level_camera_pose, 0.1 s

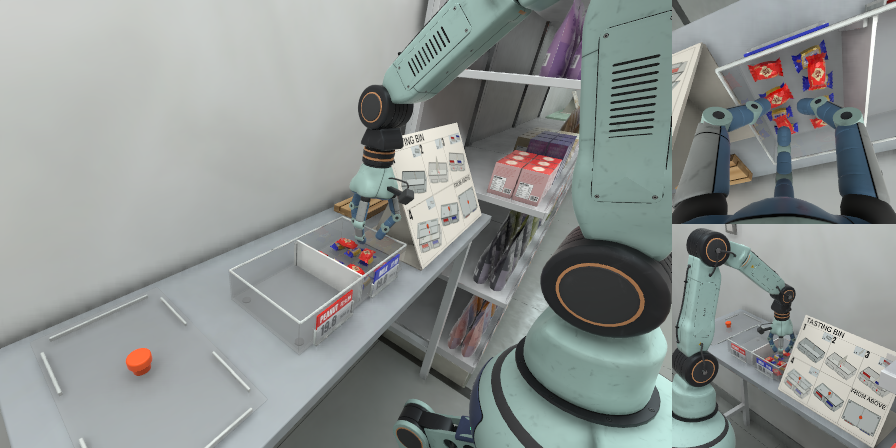R 92 323 581, -1 100 -3, -100 -1 -4, 36, tips 0 -26 147, 22 13 147, -22 13 147. Base. Camera 413, 4 47 88, 100 -8 0
R523581395499600497400499496036t500500500i500500500m500500500 B500500500

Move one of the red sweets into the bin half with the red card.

R522581394499600496401498489039t500498500i502501500m498501500
